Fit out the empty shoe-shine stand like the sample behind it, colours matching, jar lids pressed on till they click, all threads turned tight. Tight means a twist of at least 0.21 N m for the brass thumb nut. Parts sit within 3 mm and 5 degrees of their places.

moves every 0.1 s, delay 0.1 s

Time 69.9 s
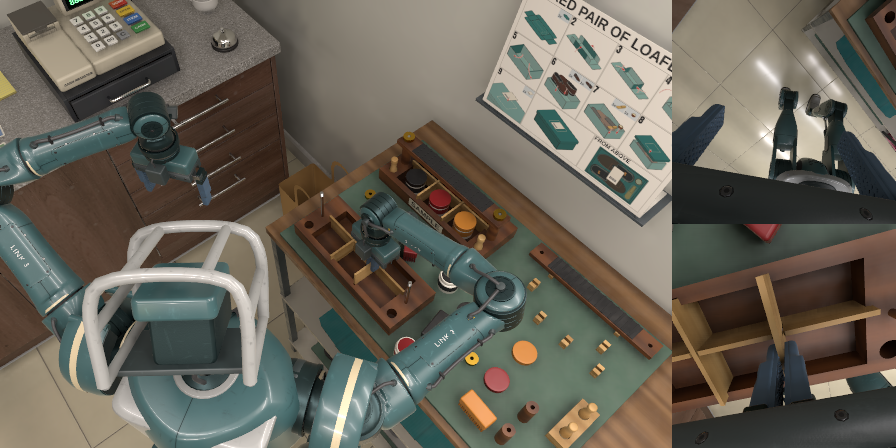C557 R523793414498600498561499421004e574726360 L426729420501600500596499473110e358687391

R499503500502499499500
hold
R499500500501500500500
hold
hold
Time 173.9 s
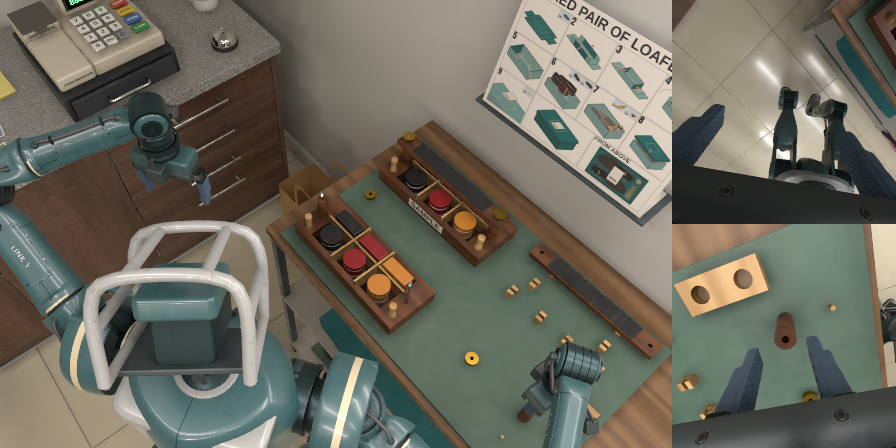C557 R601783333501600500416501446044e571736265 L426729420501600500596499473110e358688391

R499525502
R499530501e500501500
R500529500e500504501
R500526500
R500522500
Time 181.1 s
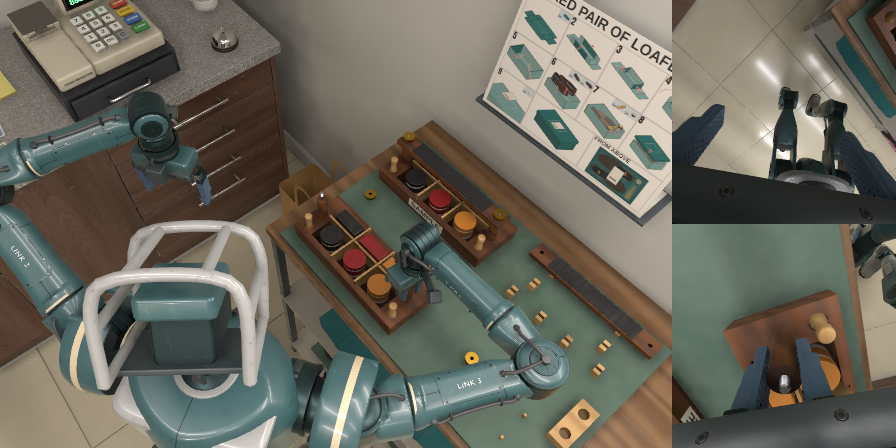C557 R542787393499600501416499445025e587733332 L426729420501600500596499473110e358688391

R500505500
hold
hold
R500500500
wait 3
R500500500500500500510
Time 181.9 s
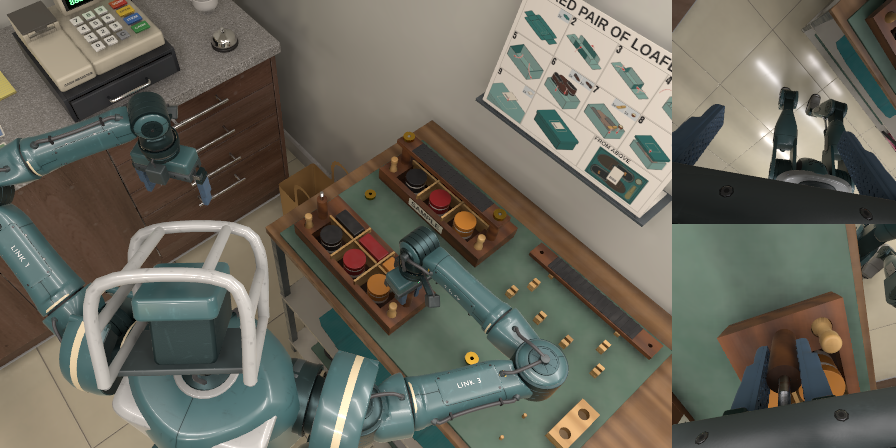C557 R542790393499600501416499445025e587734332 L426729420501600500596499473110e358688391

R500500500500500500509
hold
hold
hold
R500490500
R500477500
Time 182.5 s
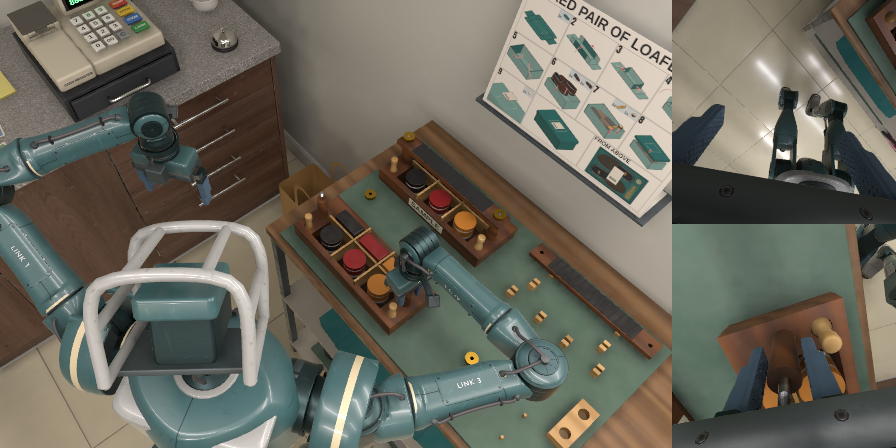C557 R542790393499600500416499445034e587734332 L426729420501600500596499473110e358688391

R500465500
R500458500
R499460500
R499468500
R500482500
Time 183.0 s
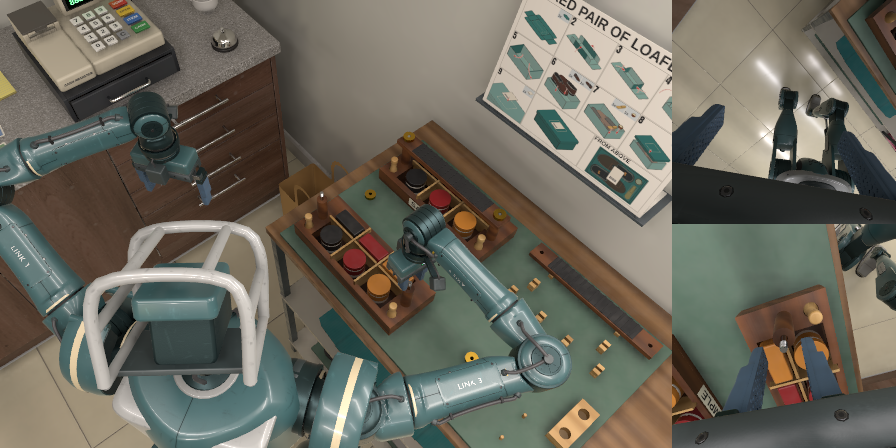C557 R542769393499600501416500445034e586728334 L426729420501600500596499473110e358688391

R500494500
hold
hold
B500499503
B502496514
B505491531
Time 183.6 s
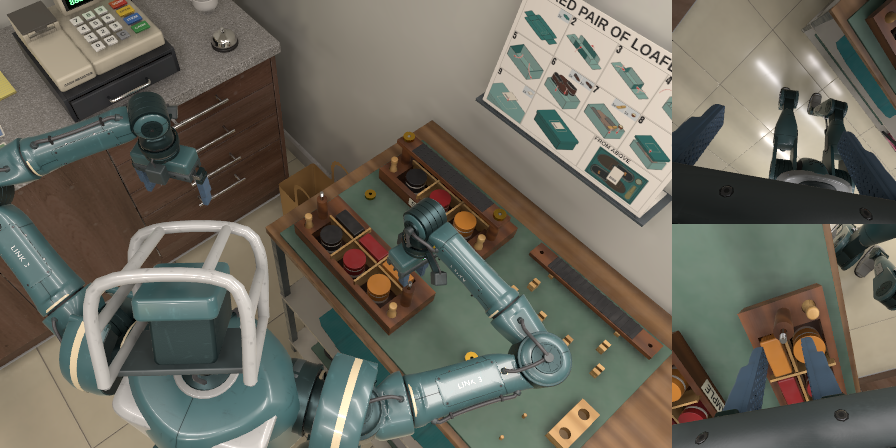C557 R541767394499600501417500445034e587728336 L425729420501600500596499473110e357688390

B508486547
B509483558
B510482562
B509483560
B508486551
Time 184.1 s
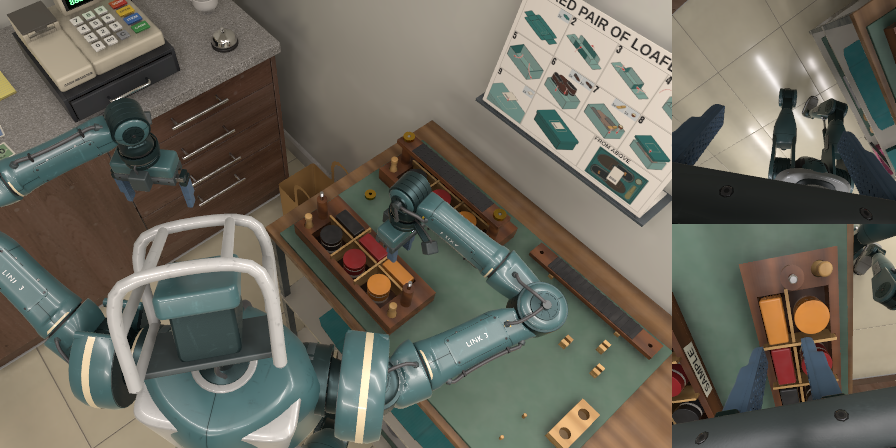C557 R534768412499600500429500429034e590728367 L415729415501600500600499493110e354688371

B506490537
B503495519
hold
hold
hold
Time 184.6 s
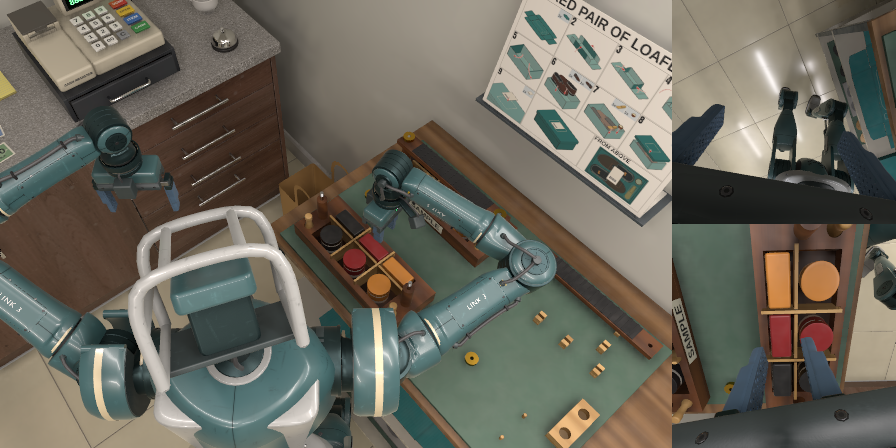C557 R529768421499600500436500423034e589728377 L410729412501600500600499502110e354688364

R500500500
hold
hold
R516503498500501500528
R532507497500502500500
R544509496500503500500
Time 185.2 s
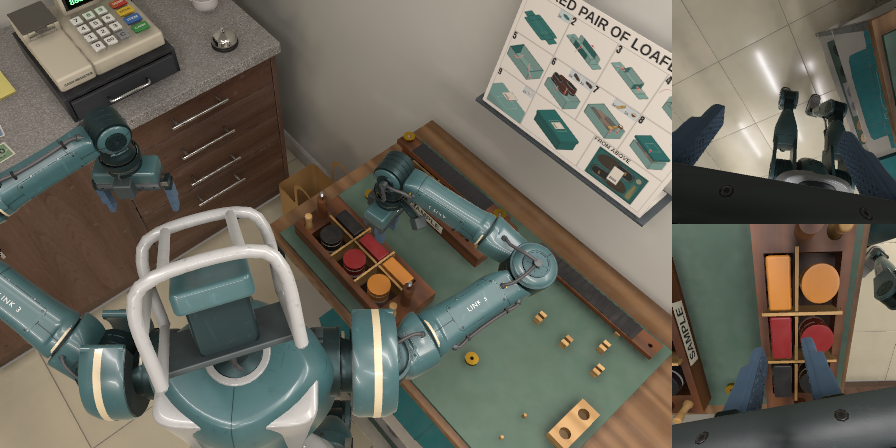C557 R534769420499600500435500424041e592729371 L410729412501600500600499502110e354688365

R549509495500503500500
R551510495500503500500
R551510495500503499500
R551510495500503499500
R551510494499503500500
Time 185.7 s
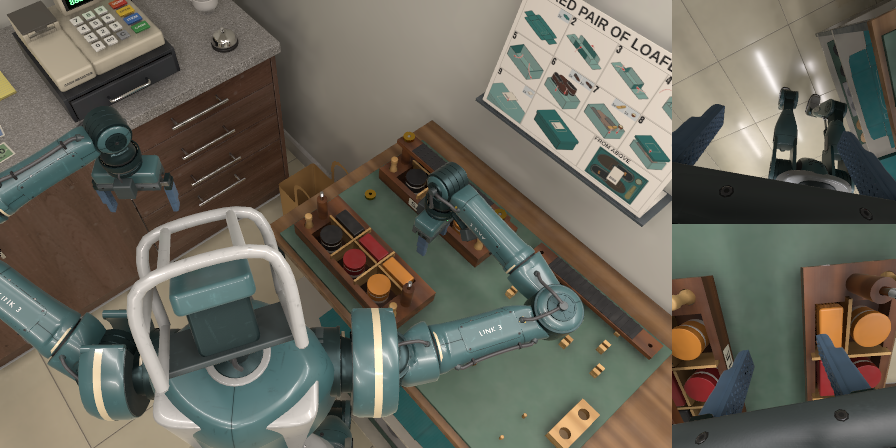C557 R558773418499600501431500427062e598732356 L410729412501600500600499502110e354688365

R551510494500503500500
R551511495500503499500
R550510495500503499500
R551510495500503499500
R551510495500503500500
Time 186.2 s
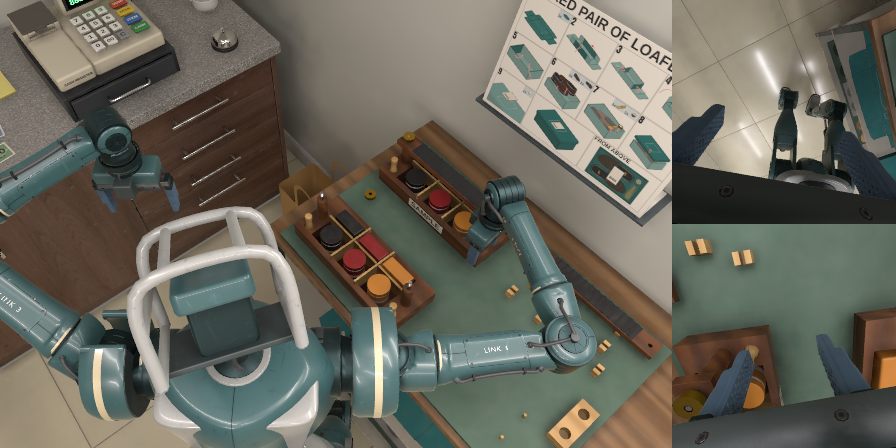C557 R589779415500600500427500432062e601733341 L410729412501600500600499502110e354688365

R551510495500504500500
R550510495500504499500
R549510495500503499500
R542508496500502499500
R533507497500502499500
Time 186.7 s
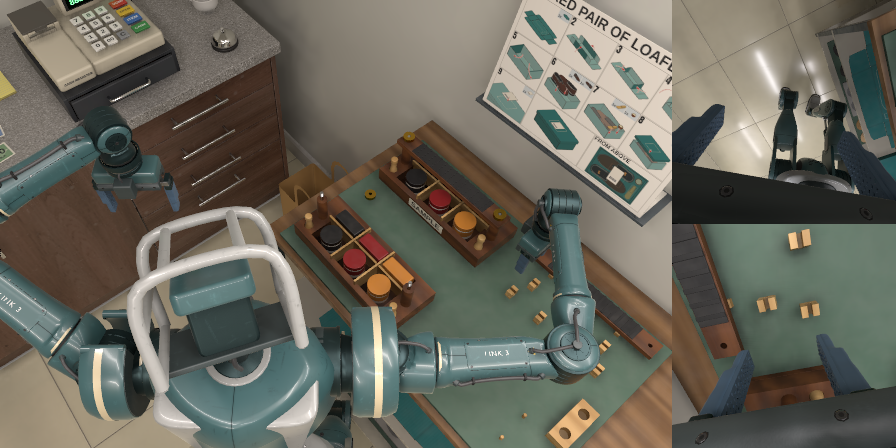C557 R614785413500600500423500436062e601733339 L410729412501600500600499502110e354688365

R518503499
R505501500
R500500500500500500500
hold
hold
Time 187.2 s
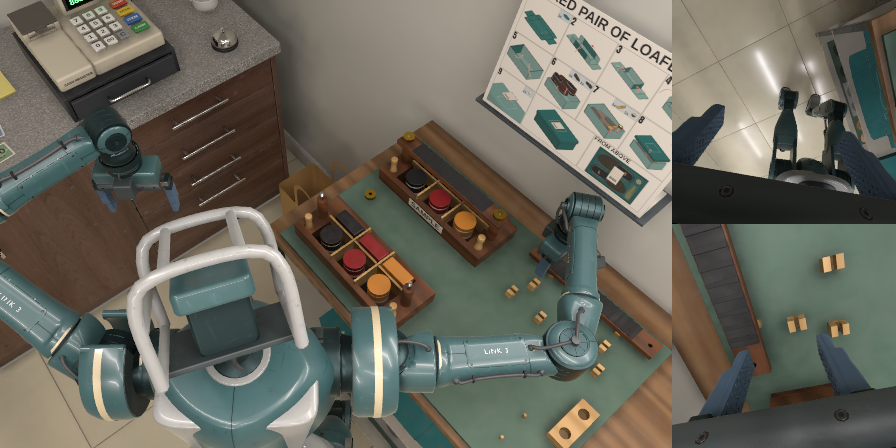C557 R623786412500600500422500438062e601733340 L410729412501600500600499502110e354688365

R514504494502500497500
R529509488504500494500
R539512483506500493500
R543514481507500492500
R540516483505500493500
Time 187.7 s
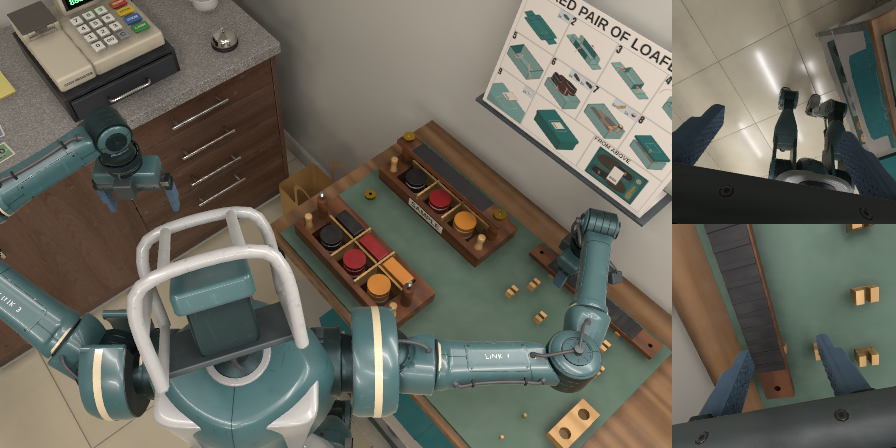C557 R639791406510599508422513438062e601732334 L410729412501600500600499502110e354688365

R534518486503500496500
R526522491500500499500
R518524494498500502500
R509520496496500505500
R502514497495500507500
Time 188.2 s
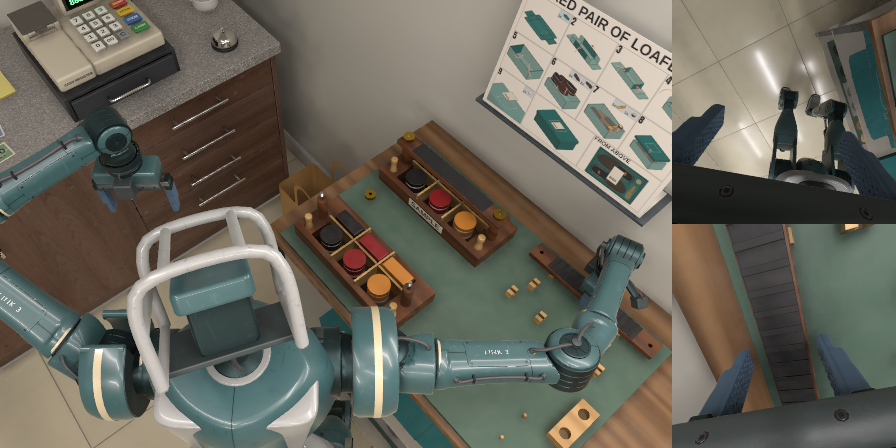C557 R652803401509599507422512438062e601734339 L410729412501600500600499502110e354688365

R499510498494500507500
R498508499495500506500
R498504500497500504500
R499501500
hold
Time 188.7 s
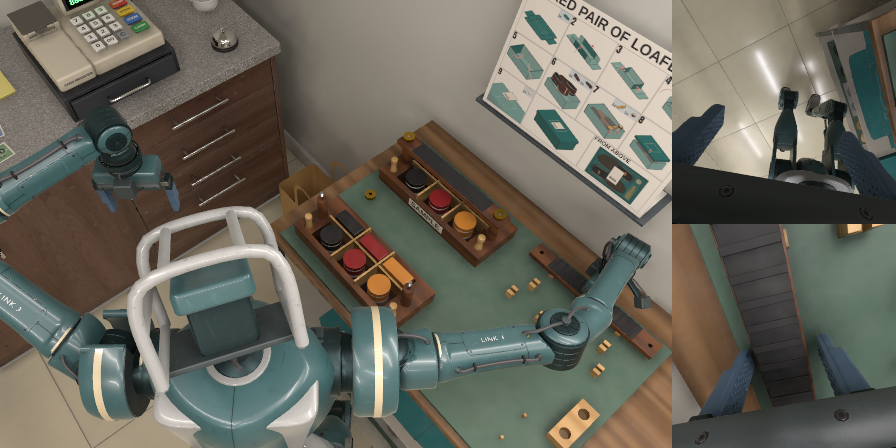C557 R651806400500600500422500438062e600736347 L410729412501600500600499502110e354688365

R500500500500500500460
R500500500500500500460
R500501500500500500460
R500501500500500500460
R500500500500500500490
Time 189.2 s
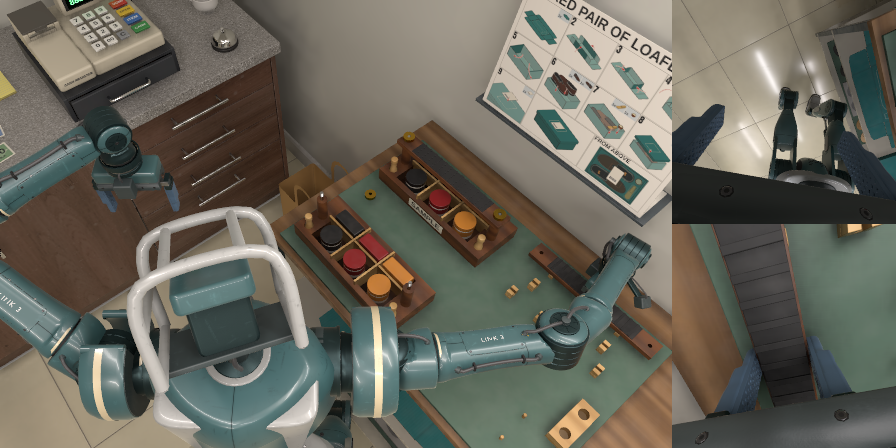C557 R651806400500600500422500437044e600736347 L410729412501600500600499502110e354688365

R500500500500500500490
R500500500500500500490
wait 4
R496491496
R490481492
R479476484
R469473479
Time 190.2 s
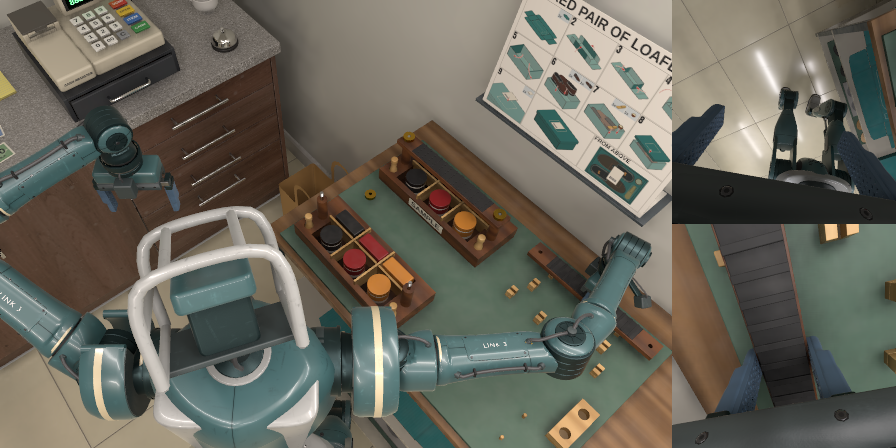C557 R648801398500600500422500437044e601735342 L410729412501600500600499502110e354688365

R468465487e499494463
R471456501e498499483
R472453508e499499494
R471453509499500501500
R467456509
